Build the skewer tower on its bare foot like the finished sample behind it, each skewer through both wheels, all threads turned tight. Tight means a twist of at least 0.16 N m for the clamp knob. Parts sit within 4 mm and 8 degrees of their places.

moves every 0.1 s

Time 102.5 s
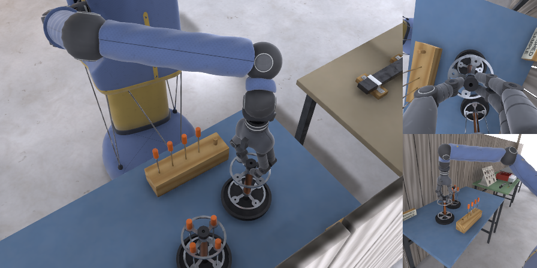C553 R532750410501600500570500429022t500477677i515520678m485523678e427665449

Rt500498500i500503500m500503500
R500499501t500497500i500504500m500504500
Rt500496500i500505500m500505500
Rm500501500
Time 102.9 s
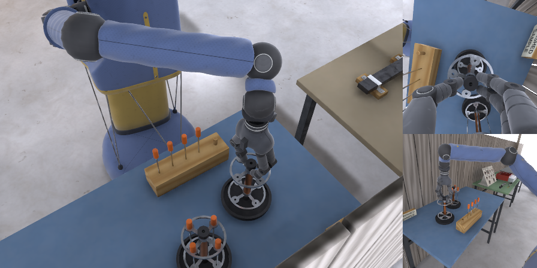C553 R532750410501600501570500428029t500474677i515524678m485526678e427665449

Ri500503500
Rt500499499m500499500
hold
hold
Rm500501500
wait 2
R500499501500479500500e504489511
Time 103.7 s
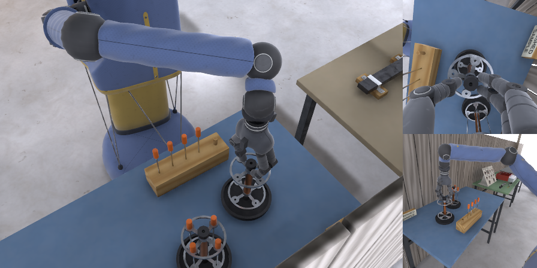C553 R532750410501600500570500428033t500472676i515527678m485527678e427665449

R500499501500458500500
R500497501499448500500e504484515
R500499500499446499500
R500499500499446499500e503486514
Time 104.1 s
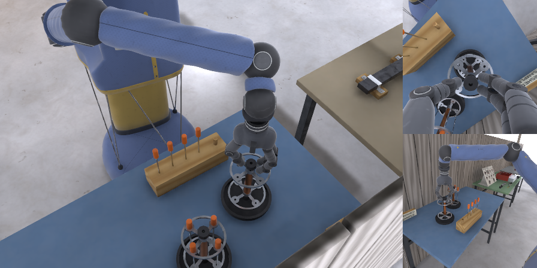C553 R532750409501600500600499490033t500472676i515527678m485527678e428657455

R500499500499446499500
R501498501499445499500
R501498501499445500500e506486517
R500499501499446500500
